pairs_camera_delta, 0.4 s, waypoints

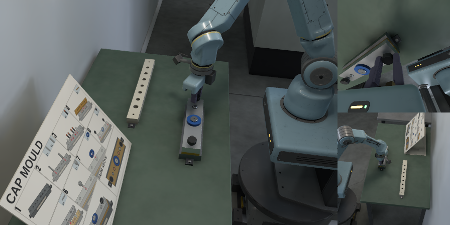R 92 -58 1060, -5 75 66, 49 -56 67, 24. Camera 724, 5 -75 -66

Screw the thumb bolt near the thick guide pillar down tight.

position x=+1 y=+1 z=-1 rotation rx=-0.4 ry=+5.7 rz=+5.0 grip=-24
